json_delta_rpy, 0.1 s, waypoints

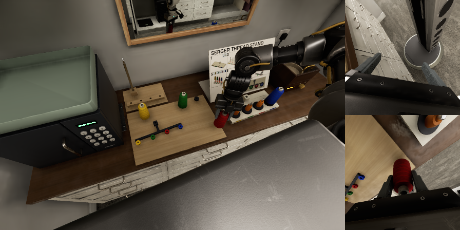R 373 -395 1019, -14 9 -99, -53 -85 0, 48. L 123 201 909, -9 -66 -75, -57 65 -51, 110. Base. Head -22 57. Camera 116 -26 1619, 50 -20 -84, -37 -93 0

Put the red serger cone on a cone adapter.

{"right": {"position": {"x": 27.7, "y": -65.1, "z": 60.0}, "rotation": {"roll": 0.2, "pitch": 0.0, "yaw": -4.1}, "grip": 0.35}, "left": {"position": {"x": -0.2, "y": -0.1, "z": 0.1}, "rotation": {"roll": 0.2, "pitch": 0.2, "yaw": 0.0}}, "head": {"pan": 1.1, "tilt": -0.1}}
